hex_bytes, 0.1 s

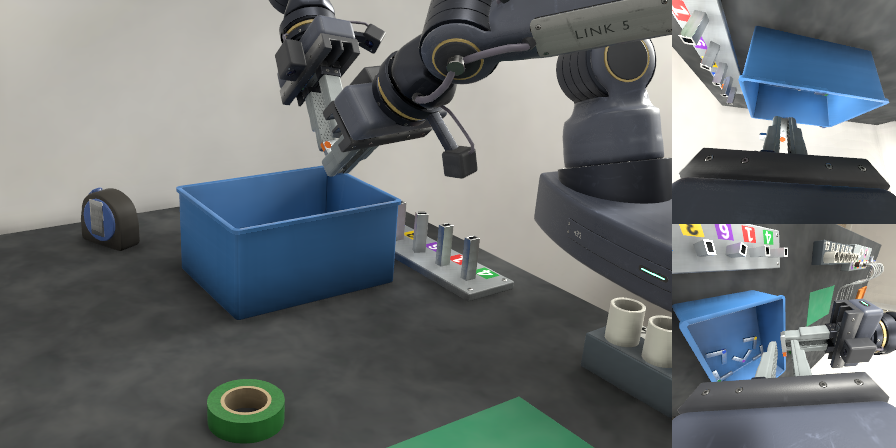R 4 207 829, 22 69 -69, 44 -70 -56, 19. L 13 228 793, -44 70 56, -78 1 -62, 9. Camera 1222, 1 35 94, 100 -4 0

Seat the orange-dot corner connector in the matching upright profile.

801800812800800800D34800800800800800800FFF
